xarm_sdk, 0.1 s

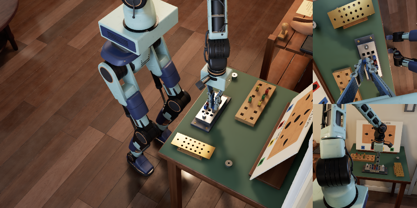R 459 -89 70, 0 1 -100, -99 -11 0, 9. Base. Camera 919 -888 1163, -45 47 -76, 77 63 -6
arm.set_servo_cartesian([459.1, -89.2, 70.3, -179.7, 0.3, -83.7])
arm.set_gripper_position(54)
base.move(0.0, 0.0, 0.0)

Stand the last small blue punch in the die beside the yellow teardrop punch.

arm.set_servo_cartesian([459.2, -89.1, 69.3, -179.7, 0.3, -83.8])
arm.set_gripper_position(0)
base.move(-0.1, 0.1, 0.0)
